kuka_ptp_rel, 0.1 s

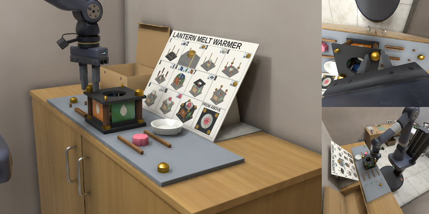R joints -4 20 99 0 61 160, 432 25 124, 0 0 -100, -41 91 0, 33. Torso joints 530. Base. Camera -37 -1075 414, 53 80 -29, 84 -55 1

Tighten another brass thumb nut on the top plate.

PTP_REL {A1 0.02, A2 -0.03, A3 0.06, A4 0.00, A5 -0.06, A6 0.15}
GRIP(41.0)
